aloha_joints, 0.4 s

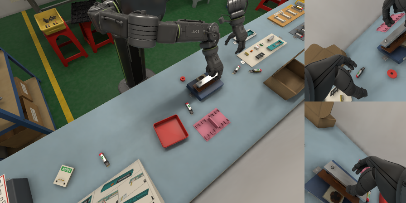R joints 110 2 -113 89 72 -70 98, 543 79 114, 0 0 -100, 100 -8 0, 40, tips 12 13 105, 20 65 106, 5 66 106, -8 34 55, -18 33 50. L joints 119 73 -119 121 68 -58 50, 501 292 128, 0 0 -100, -100 8 0, 62, tips 13 -2 104, 20 -77 106, 6 -76 105, -8 -34 55, -18 -33 50. Torso joints 646. Base. Camera 703 -424 675, -36 28 -89, 63 78 -1
[2.079, 1.272, -2.084, 2.106, 1.195, -1.015, 0.872, 0.77, 0.013, -0.002, 0.104, 0.020, -0.077, 0.106, 0.006, -0.076, 0.105, -0.008, -0.034, 0.055, -0.018, -0.033, 0.050, 1.920, 0.038, -1.964, 1.555, 1.256, -1.226, 1.706, 0.49, 0.012, 0.013, 0.105, 0.020, 0.065, 0.106, 0.005, 0.066, 0.106, -0.008, 0.034, 0.055, -0.018, 0.033, 0.050, 0.646, 0.000, 0.000, 0.000]

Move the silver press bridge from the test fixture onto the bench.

[2.079, 1.272, -2.084, 2.105, 1.196, -1.014, 0.872, 0.77, 0.013, -0.002, 0.104, 0.020, -0.077, 0.106, 0.006, -0.076, 0.105, -0.008, -0.034, 0.055, -0.018, -0.033, 0.050, 1.882, 0.027, -1.987, 1.546, 1.219, -1.214, 1.737, 0.49, 0.012, 0.013, 0.105, 0.020, 0.065, 0.106, 0.005, 0.066, 0.106, -0.008, 0.034, 0.055, -0.018, 0.033, 0.049, 0.646, 0.000, 0.000, 0.000]
